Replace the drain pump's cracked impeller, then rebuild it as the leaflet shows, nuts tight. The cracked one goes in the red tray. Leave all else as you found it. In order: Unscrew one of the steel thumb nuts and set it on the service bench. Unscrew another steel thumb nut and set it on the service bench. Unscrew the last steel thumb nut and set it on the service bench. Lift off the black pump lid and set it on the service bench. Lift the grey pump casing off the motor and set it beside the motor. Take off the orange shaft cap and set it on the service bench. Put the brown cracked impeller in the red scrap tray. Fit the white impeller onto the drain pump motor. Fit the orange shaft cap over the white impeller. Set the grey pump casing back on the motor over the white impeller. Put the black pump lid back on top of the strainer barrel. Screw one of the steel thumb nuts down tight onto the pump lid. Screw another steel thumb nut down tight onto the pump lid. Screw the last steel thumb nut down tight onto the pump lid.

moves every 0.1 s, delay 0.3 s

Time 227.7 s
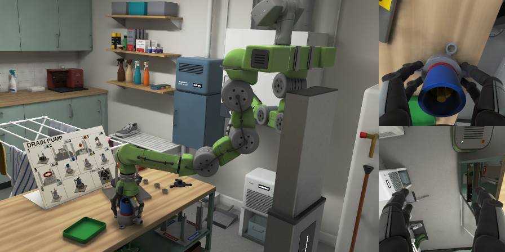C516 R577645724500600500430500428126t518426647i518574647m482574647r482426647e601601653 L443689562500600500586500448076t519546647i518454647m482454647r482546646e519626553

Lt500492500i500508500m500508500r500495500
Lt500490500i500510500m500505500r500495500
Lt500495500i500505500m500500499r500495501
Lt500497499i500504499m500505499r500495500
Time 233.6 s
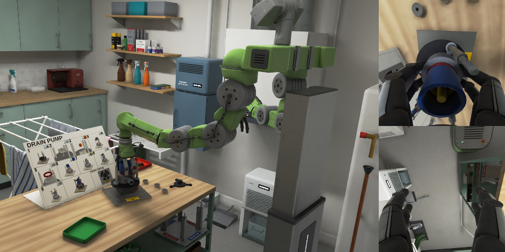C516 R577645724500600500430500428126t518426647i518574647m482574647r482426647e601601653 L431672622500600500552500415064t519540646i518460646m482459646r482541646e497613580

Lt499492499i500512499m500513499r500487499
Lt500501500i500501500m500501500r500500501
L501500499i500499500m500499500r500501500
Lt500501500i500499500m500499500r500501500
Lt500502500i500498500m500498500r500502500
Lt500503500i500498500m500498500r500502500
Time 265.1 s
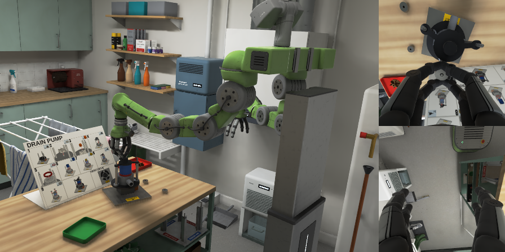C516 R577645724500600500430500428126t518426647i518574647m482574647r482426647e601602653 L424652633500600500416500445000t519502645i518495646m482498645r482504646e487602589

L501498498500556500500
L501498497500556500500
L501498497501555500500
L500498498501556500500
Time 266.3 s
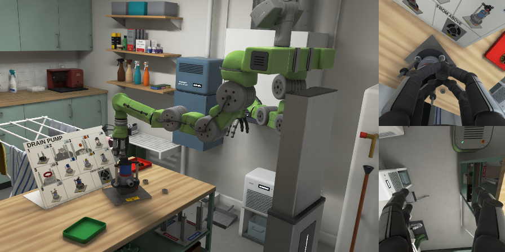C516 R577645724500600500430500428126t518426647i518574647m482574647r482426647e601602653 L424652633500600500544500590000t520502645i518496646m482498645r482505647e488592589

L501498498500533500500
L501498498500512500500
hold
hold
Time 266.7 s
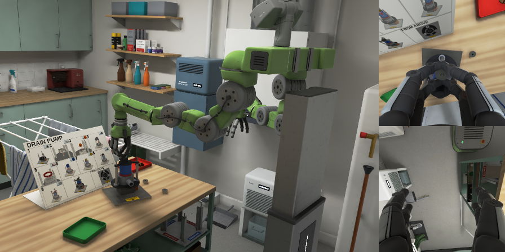C516 R577645724500600500430500428126t518426647i518574647m482574647r482426647e601602653 L424652633500600500591500541000t520502645i518496646m482498645r482505647e488588589

L501498498500500500500t499493496i500513493m500511494r500485492
L501497498500497500500t499501499i500504497m500502498r500495496
L501497498500479500500t499510501i500493500m500491501r500506499
L501497498500459500500t499513502i500489501m500487502r500511500
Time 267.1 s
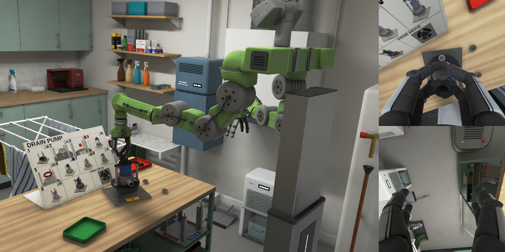C516 R577645724500600500430500428126t518426647i518574647m482574647r482426647e601602653 L424652633500600500592500539000t520502645i518496646m482498645r482505647e488588589

L502497498501449500500t499512502i500487502m500487502r500512501
L502499499500447500500t499508501i500489501m500492501r500510501
L501500499500448500500t500502500i500497500m500498500
L501500500500448500500t500499500r500501500
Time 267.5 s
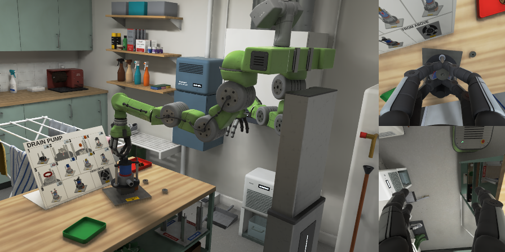C516 R577645724500600500430500428126t518426647i518574647m482574647r482426647e601602653 L424652633500600500570500572007t519513646i518489646m482489646r482510646e488591588

L501501499500448500500i500502500r500498500
L501499499500448500500t500498500
L501499499500448500500
L501499498500448500500
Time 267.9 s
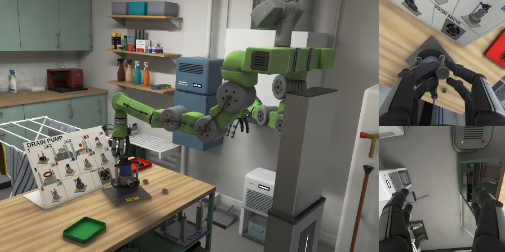C516 R577645724500600500430500428126t518426647i518574647m482574647r482426647e601602653 L424652633500600500489500599016t519516647i518484646m482485647r482517646e488595589

L501499499500448500500
L502500499500448500500
L501499499500448500500
L501499499500448500500
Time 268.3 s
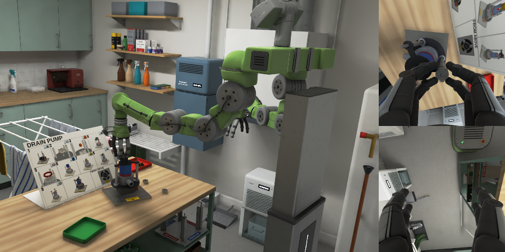C516 R577645724500600500430500428126t518426647i518574647m482574647r482426647e601602653 L424652633500600500422500563014t519515647i518485647m482485647r482515646e487599589

L501499499500448500500
L501499499500448500500
L501499499500448499500
L501499499500448500500
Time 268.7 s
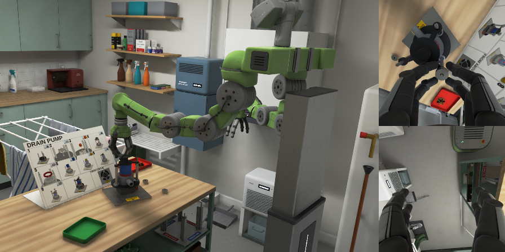C516 R577645724500600500430500428126t518426647i518574647m482574647r482426647e601602653 L424652633500600500400500499014t519515647i518485647m482485647r482515646e487602589

L501499499500448500500
L501500499500448500500
L501499499500448500500
L501499499500448500500
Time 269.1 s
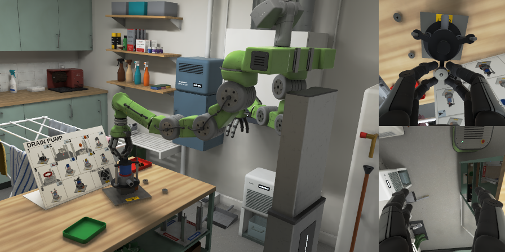C516 R577645724500600500430500428126t518426647i518574647m482574647r482426647e601602653 L424652633500600500429500429014t519515647i518485647m482485647r482515646e487604589

L501499499500448500500
L501499498500448500500
L501499498500448500500
L501500499501448500500
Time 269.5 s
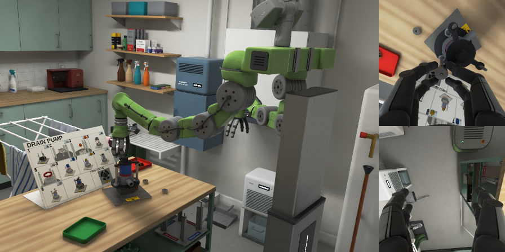C516 R577645724500600500430500428126t518426647i518574647m482574647r482426647e601602653 L424652633500600500499500400014t519515647i518485647m482485647r482515646e486606590

L501500499500448500500
L501499499500447500500
L501499499500448500500
L501499499500452500500
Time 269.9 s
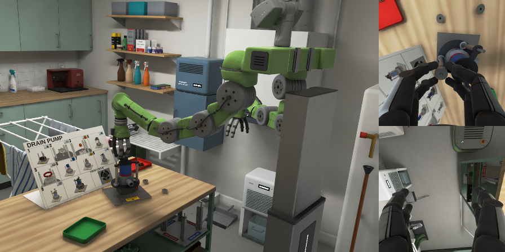C516 R577645724500600500430500428126t518426647i518574647m482574647r482426647e601602653 L424652633500600500577500436014t519515647i518485647m482485647r482515646e486607590

L501499498500469501500
hold
hold
hold
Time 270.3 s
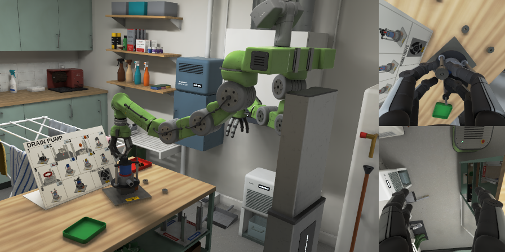C516 R577645724500600500430500428126t518426647i518574647m482574647r482426647e601602653 L424652633500600500600500496014t519515647i518485647m482485647r482515646e486608590

Lt500495500i500505500m500505500r500495500
L501499499500501500500
L501499499500502500500t500495500i500505500m500505500r500495500
L501499499500502500500t500499500i500501500m500505500r500495500
L501499499500502500500m500505500r500495500
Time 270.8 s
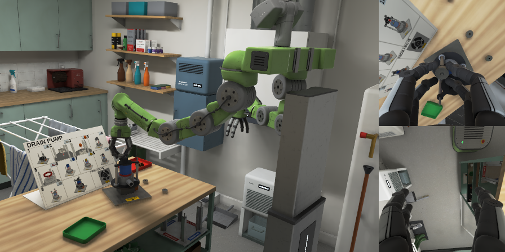C516 R577645724500600500430500428126t518426647i518574647m482574647r482426647e601602653 L424652633500600500600500497009t519512647i518487647m482487647r482513647e486608590

L501499499500505500500m500505500r500495500
L501499498500524500500t500497499i500504499m500502499r500498499
L501499498500544500500t500493497i500509496m500507496r500494496
L501499499500553500500t500490496i500515494m500512494r500488494
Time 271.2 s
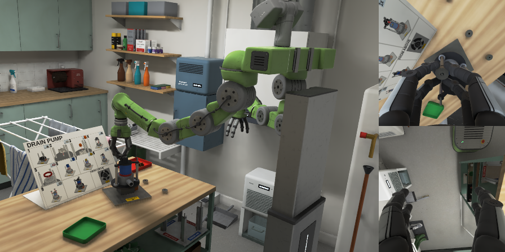C516 R577645724500600500430500428126t518426647i518574647m482574647r482426647e601602653 L424652633500600500600500493007t519511647i518488647m482492647r482508647e486608590

L501499499500555500500t500491496i500514494m500513494r500487494
L501499498500556500500t500491496i500514494m500514493r500485493
L501499498500556500500m500514493
L501498498500555500500i500514493r500485493
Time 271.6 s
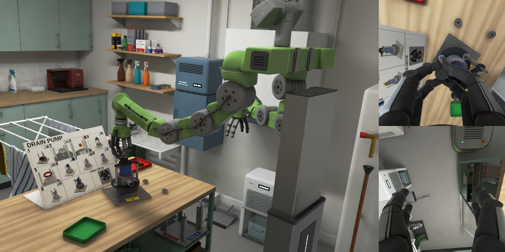C516 R577645724500600500430500428126t518426647i518574647m482574647r482426647e601602653 L424652633500600500576500435000t519506645i518493645m482495646r482507646e486607590

L501499498500555499500m500515493
L501499498500555500500t499492496
L501498498500556500500
L501499498500556500500
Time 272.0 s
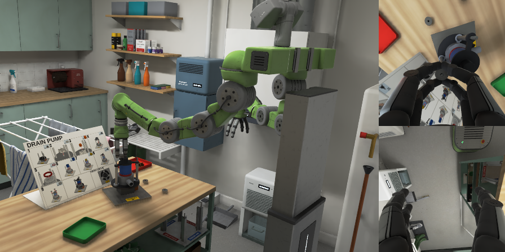C516 R577645724500600500430500428126t518426647i518574647m482574647r482426647e601602653 L424652633500600500493500400000t519505645i518493645m482495646r482506646e486606590

L501499498500555500500
L501499498500555500500
L501499498500555500500
L501499498500556500500
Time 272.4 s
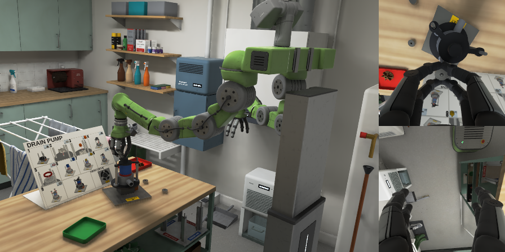C516 R577645724500600500430500428126t518426647i518574647m482574647r482426647e601602653 L424652633500600500422500438000t519505645i518493645m482495646r482506646e487604589

L501499498500555500500
L501499498500555500500
L501499498500555500500
L501499498500555500500
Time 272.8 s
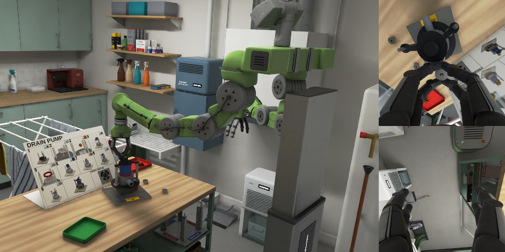C516 R577645724500600500430500428126t518426647i518574647m482574647r482426647e601602653 L424652633500600500401500515000t519505645i518493645m482495646r482506646e487601589

L501499498501556500500
L501499498501556500500r500484492
L501499498500555501500
L501499498500555501500
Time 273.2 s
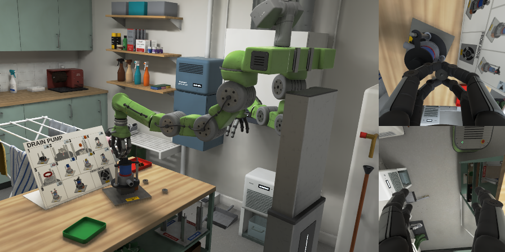C516 R577645724500600500430500428126t518426647i518574647m482574647r482426647e601602653 L424652633500600500436501577000t519505645i518493645m482495646r482506646e487599589

L501499498500556500500
L501499498500556500500
L501499498500555500500
L501499498500555500500
